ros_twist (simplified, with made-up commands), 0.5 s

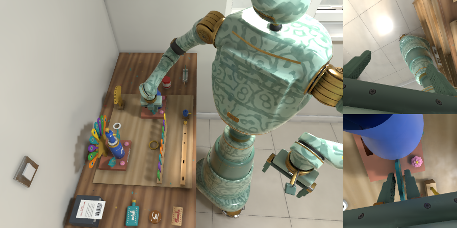R 247 -431 85, -11 -9 -99, -66 75 0, 20. L 291 288 387, 0 0 -100, 0 -100 0, 110. Base. Camera 709 254 1126, -39 -45 -80, -71 70 -5

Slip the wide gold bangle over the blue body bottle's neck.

right_twist: {linear: {x: 0.020, y: 0.020, z: 0.100}, angular: {x: 0.00, y: -0.01, z: -0.10}}
right_gripper: {position: 0.020}
left_twist: {linear: {x: 0.000, y: 0.000, z: 0.000}, angular: {x: 0.00, y: 0.00, z: 0.00}}
left_gripper: {position: 0.110}
cmd_vel: {linear: {x: 0.000, y: 0.000}, angular: {z: 0.000}}
